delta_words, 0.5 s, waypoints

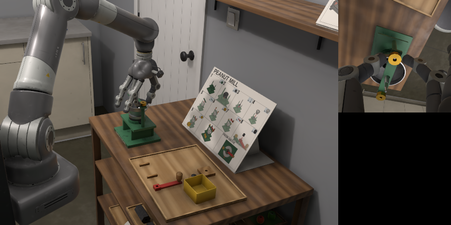R -79 657 1414, -1 100 -1, -75 -2 -66, 31, tips 0 -28 175, 30 104 172, 0 26 178, -30 102 172. Camera 855, 2 45 89, 100 -4 0

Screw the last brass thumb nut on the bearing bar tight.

R left 1 away 1 ccw 39 open 2t500499500i500519486m500501500r500522485
